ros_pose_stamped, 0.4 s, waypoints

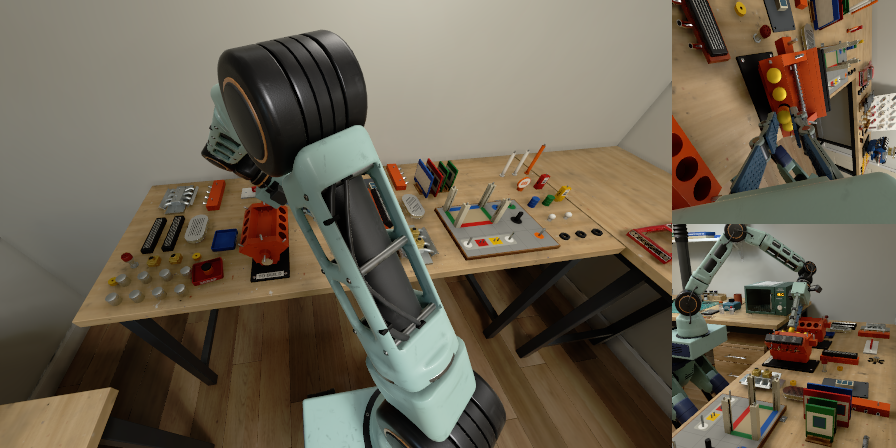R 484 73 942, -1 -71 -71, 0 -71 71, 22. Base. Camera 0 123 1393, 70 -11 -71, -15 -99 0
pose: {position: {x: 0.4840, y: 0.0725, z: 0.9425}, orientation: {x: 0.924, y: -0.001, z: -0.003, w: 0.382}}
gripper: {position: 0.0224}
base: {forward: 0.0000, left: 0.0000, turn_left: 0.000}

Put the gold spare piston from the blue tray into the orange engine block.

pose: {position: {x: 0.4850, y: 0.0696, z: 0.9402}, orientation: {x: 0.924, y: -0.001, z: -0.003, w: 0.382}}
gripper: {position: 0.0145}
base: {forward: 0.0000, left: 0.0001, turn_left: 0.000}
